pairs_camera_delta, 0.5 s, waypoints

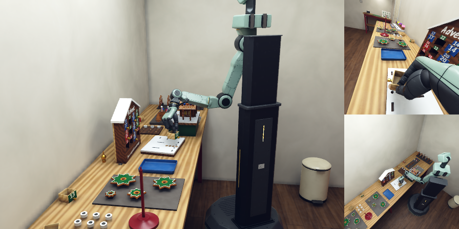R 16 111 1956, 27 96 3, -68 21 -70, 0, tips 20 45 149, 23 60 150, 8 54 75, -13 52 68. Base. Camera 1611, -2 -96 -28

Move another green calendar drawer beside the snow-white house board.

position x=+68 y=+22 z=-76 rotation rx=-1.4 ry=-31.9 rz=-9.6 thumb thumb_x=+5 thumb_y=+19 thumb_z=-7 index index_x=+1 index_y=-8 index_z=-4 middle middle_x=+0 middle_y=+0 middle_z=+0 ring ring_x=+0 ring_y=+0 ring_z=+0 | base forward=+0 left=+0 turn_left=+0.0
